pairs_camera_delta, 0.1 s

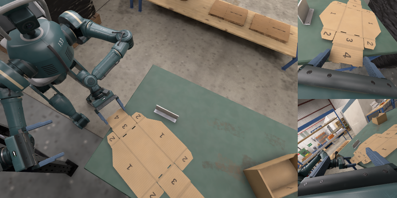R -328 138 539, 87 -34 35, 38 93 -4, 110. L -177 84 810, 51 80 32, -73 60 -34, 102. Base. Camera 795, 6 -44 -89

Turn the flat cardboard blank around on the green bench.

R: position x=+0 y=+0 z=+0 | L: position x=+3 y=-22 z=+12 rotation rx=+0.1 ry=+3.8 rz=+7.6 grip=-4
